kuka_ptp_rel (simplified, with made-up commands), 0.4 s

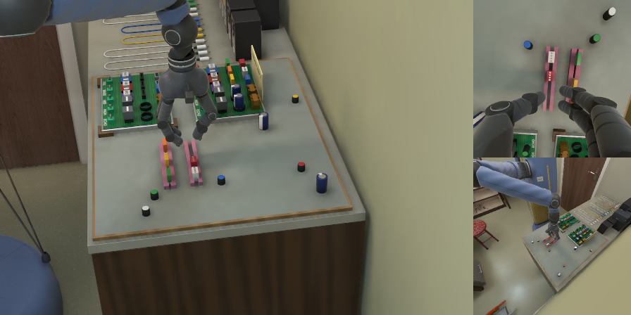R joints 114 37 -121 108 -69 14 -31, 740 -216 90, -1 0 -100, -99 -16 1, 23, tips 0 -24 177, 15 22 178, -15 22 178. Torso joints 608. Base. Camera 877 -1715 1112, -1 81 -59, 100 0 -3

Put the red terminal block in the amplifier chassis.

PTP_REL {A1 -0.81, A2 1.42, A3 -1.29, A4 -1.84, A5 0.59, A6 -0.70, A7 -3.24}
